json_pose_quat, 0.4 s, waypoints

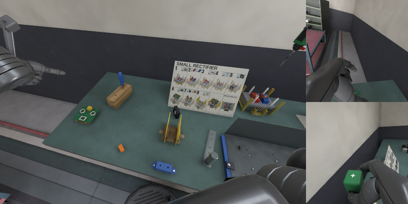R 406 -797 490, 67 -26 -70, -33 -94 3, 37, tips 15 18 125, 24 70 125, 7 71 125, -10 43 56, -22 42 51. L 541 251 381, 69 -33 -65, -42 -91 1, 54, tips 15 1 125, 15 -92 126, 6 -43 72, -10 -40 64, -21 -39 58. Base. Head -16 47. Camera 59 -16 632, 66 -19 -73, -27 -96 0
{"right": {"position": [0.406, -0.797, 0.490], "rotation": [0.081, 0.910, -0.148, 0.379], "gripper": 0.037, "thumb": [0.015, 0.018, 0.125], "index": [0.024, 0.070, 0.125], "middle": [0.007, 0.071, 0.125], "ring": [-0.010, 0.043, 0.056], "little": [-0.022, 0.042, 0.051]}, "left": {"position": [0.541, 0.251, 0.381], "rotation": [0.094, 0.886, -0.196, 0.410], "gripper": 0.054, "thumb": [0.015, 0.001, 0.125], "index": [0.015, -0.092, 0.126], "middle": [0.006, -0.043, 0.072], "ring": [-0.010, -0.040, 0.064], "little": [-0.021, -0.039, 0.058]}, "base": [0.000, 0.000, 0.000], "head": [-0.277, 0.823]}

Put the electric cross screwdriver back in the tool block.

{"right": {"position": [0.451, -0.664, 0.460], "rotation": [0.053, 0.919, -0.069, 0.385], "gripper": 0.022, "thumb": [0.017, 0.042, 0.119], "index": [0.023, 0.061, 0.123], "middle": [0.006, 0.058, 0.121], "little": [-0.021, 0.042, 0.051]}, "left": {"position": [0.541, 0.250, 0.381], "rotation": [0.094, 0.886, -0.196, 0.409], "thumb": [0.015, 0.000, 0.125], "index": [0.015, -0.093, 0.126], "middle": [0.006, -0.043, 0.073], "ring": [-0.010, -0.040, 0.065]}, "head": [-0.276, 0.822]}
